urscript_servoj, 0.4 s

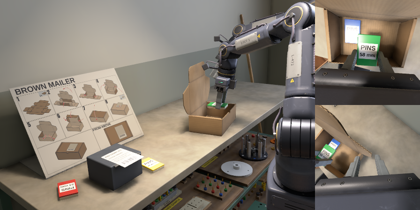R joints -21 14 -26 90 18 55 -63, 530 -197 1033, 39 43 -81, 74 -67 0, 36. L joints -78 48 -56 90 16 63 33, 427 -52 947, 17 3 -99, 18 -98 0, 49. Torso joints 422. Base. Camera -99 1005 1297, 61 -74 -28, -78 -62 -5
servoj([-0.3636, 0.2473, -0.4554, 1.5713, 0.3194, 0.9628, -1.1014]) # right
rq_move(171) # right
servoj([-1.3665, 0.8432, -0.9708, 1.5644, 0.2850, 1.0972, 0.5795]) # left
rq_move(141) # left
set_torso([0.422])
set_base([0.000, 0.000, 0.0000])

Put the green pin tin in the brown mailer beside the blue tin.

servoj([-1.3348, 0.8881, -0.9285, 1.6240, 0.3138, 0.9901, 0.5670]) # left
rq_move(154) # left
set_base([0.000, 0.000, -0.0002])
